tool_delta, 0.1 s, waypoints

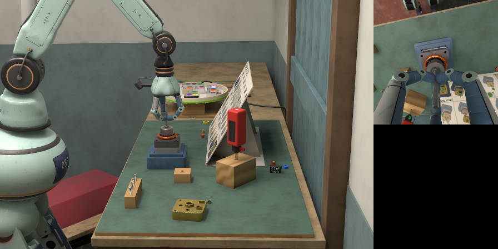R -79 534 1788, 0 100 0, 69 0 72, 2, tips 0 -9 132, 7 4 132, -8 5 132. Base. Camera 693, -1 29 96, 100 2 0

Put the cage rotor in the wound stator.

R500501503500500501505t500516487i481489481m520487480 B500501500
